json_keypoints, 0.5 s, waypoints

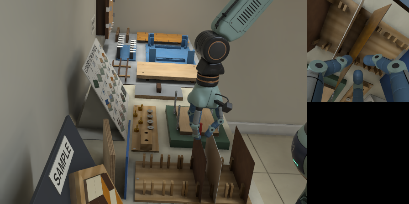R 424 153 167, 0 0 -100, 99 15 0, 23, tips 0 -19 147, 17 10 146, -17 10 146. Base. Camera 473 1139 671, 9 -91 -40, -99 -12 7
{"arm": {"points": [424.5, 152.7, 287.5, 403.1, 149.4, 167.5, 445.8, 155.8, 167.5], "thumb": [0.0, -19.5, 146.8], "index": [17.0, 10.0, 146.4], "middle": [-16.7, 10.1, 146.2]}, "base": [0.0, 0.0, 0.000]}

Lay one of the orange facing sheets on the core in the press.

{"arm": {"points": [422.9, 152.4, 253.9, 400.4, 149.1, 134.1, 443.7, 155.7, 133.8], "thumb": [0.0, -19.7, 146.9], "index": [17.7, 10.1, 146.4], "middle": [-17.4, 10.3, 146.3]}}
